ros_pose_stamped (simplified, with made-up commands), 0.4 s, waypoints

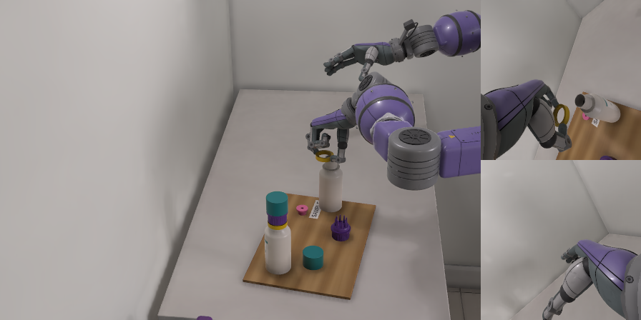R 572 -241 260, 49 80 -36, 85 -52 0, 96, tips 15 -12 123, 21 106 124, 4 106 125, -13 107 122. L 568 67 169, 17 30 -94, -89 47 -1, 23, tips 16 -21 106, 17 -72 107, 6 -45 63, -10 -42 57. Base. Camera 283 1551 1063, 27 -82 -51, -96 -29 -4
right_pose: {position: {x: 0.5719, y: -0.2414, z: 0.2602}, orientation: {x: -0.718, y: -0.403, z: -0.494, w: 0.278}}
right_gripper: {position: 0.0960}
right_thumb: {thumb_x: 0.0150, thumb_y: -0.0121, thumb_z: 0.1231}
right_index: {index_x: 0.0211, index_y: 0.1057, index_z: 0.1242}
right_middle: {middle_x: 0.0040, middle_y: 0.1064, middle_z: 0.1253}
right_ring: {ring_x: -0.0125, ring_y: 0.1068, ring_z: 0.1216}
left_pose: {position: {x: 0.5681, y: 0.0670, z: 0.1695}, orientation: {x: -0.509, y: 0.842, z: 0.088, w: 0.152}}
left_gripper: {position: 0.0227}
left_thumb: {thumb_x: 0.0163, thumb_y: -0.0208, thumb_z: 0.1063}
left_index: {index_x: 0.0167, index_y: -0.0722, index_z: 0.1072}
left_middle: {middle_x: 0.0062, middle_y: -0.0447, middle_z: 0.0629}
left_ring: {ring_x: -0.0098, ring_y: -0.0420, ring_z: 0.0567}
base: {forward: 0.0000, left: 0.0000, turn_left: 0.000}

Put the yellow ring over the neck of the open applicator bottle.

right_pose: {position: {x: 0.5721, y: -0.2416, z: 0.2597}, orientation: {x: -0.719, y: -0.403, z: -0.494, w: 0.278}}
right_thumb: {thumb_x: 0.0149, thumb_y: -0.0120, thumb_z: 0.1231}
right_index: {index_x: 0.0211, index_y: 0.1056, index_z: 0.1243}
right_middle: {middle_x: 0.0039, middle_y: 0.1063, middle_z: 0.1253}
right_ring: {ring_x: -0.0126, ring_y: 0.1067, ring_z: 0.1216}
left_pose: {position: {x: 0.5619, y: 0.0235, z: 0.1722}, orientation: {x: -0.461, y: 0.871, z: 0.078, w: 0.153}}
left_gripper: {position: 0.0075}
left_thumb: {thumb_x: 0.0165, thumb_y: -0.0274, thumb_z: 0.1044}
left_index: {index_x: 0.0178, index_y: -0.0643, index_z: 0.1050}
left_middle: {middle_x: 0.0062, middle_y: -0.0447, middle_z: 0.0627}
left_ring: {ring_x: -0.0098, ring_y: -0.0429, ring_z: 0.0559}
base: {forward: -0.0001, left: 0.0004, turn_left: 0.000}
